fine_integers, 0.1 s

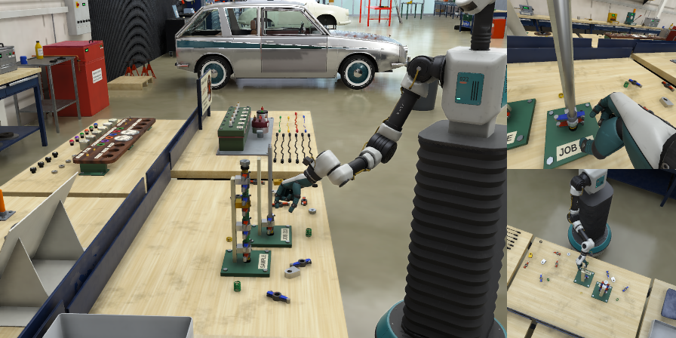R 497 -485 849, 50 -3 -87, -5 -100 0, 28, tips 15 17 124, 15 76 126, 6 44 74, -10 40 66, -21 39 59. Base. Camera 1952 453 1587, -76 -56 -32, -59 81 -1
49674,-48495,84905,30171,-781,8092,2773,1529,1738,12409,1507,7643,12562,608,4378,7382,-980,4023,6598,-2115,3920,5937,0,0,0

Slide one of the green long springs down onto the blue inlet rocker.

47551,-45140,82938,30424,669,8157,2767,1531,1748,12410,1501,7632,12563,607,4386,7401,-986,4018,6545,-2174,3945,5945,-4,5,-2
